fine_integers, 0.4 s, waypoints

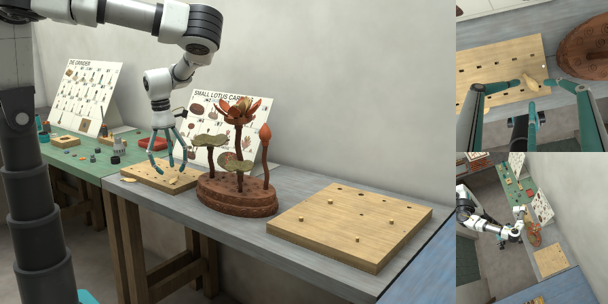R 420 -112 73, 7 -4 -100, -61 -79 -1, 59, tips 0 -36 199, 31 18 199, -31 18 199. Base. Camera -303 -1208 543, 63 71 -31, 74 -68 -4
42024,-11158,7344,29567,-10140,1156,5923,0,-3648,19943,3102,1802,19929,-3097,1774,19912,0,0,0

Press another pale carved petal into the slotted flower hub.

41962,-11087,6720,28888,-13131,298,5965,0,-3659,19954,3115,1825,19915,-3107,1774,19906,3,1,0
